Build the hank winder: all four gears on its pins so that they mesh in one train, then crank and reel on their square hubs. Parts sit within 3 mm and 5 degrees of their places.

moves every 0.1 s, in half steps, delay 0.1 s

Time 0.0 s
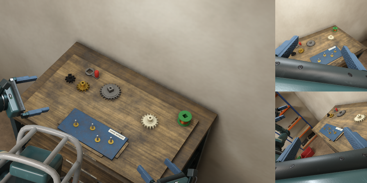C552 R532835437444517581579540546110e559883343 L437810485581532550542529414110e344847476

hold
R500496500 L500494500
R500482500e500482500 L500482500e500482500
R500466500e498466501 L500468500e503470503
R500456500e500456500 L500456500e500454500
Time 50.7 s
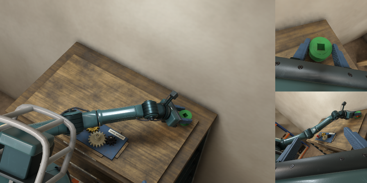C552 R536813407476517596590540516110e529861310 L573884522575557532539500408054e459852486

L459446485500506500500
L440452475500510500500
L424466469500512500500
L414478465500512500500
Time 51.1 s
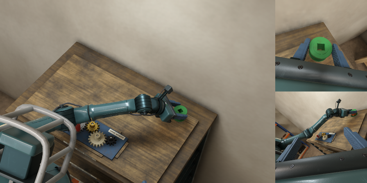C552 R536813407476517596590540516110e529861310 L565873518577557529535500407054e449855493

L410488462500512500500
L408494461500514500500
L408496461500514500500
L408496461500514500500
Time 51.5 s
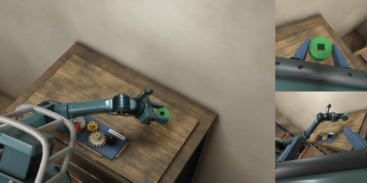C552 R536813407476517596590540516110e529861310 L545869510579557522527501404054e430861500

L408496461500514500500
L406496461500514500500
L406496461500514500500
L410498462500514500500
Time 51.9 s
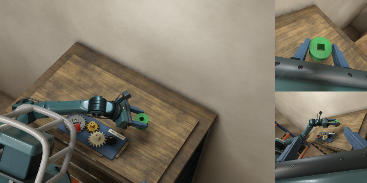C552 R536813407476517596590540516110e529861310 L524868502581557514517501401054e409862503

L415502462500512500500
L423504467500512500500
L435510473500510500500
L448516479500508500500
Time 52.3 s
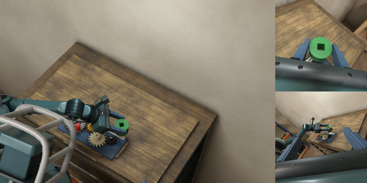C552 R536813407476517596590540516110e529861310 L506868494582557507508501400054e389857504

L468518485
L484518494500502500500
L495512498
hold
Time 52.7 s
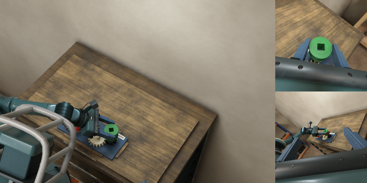C552 R536813407476517596590540516110e529861310 L498872490582557504504501400054e380853503

hold
hold
L501504502
L501510502498502501500
L500514500
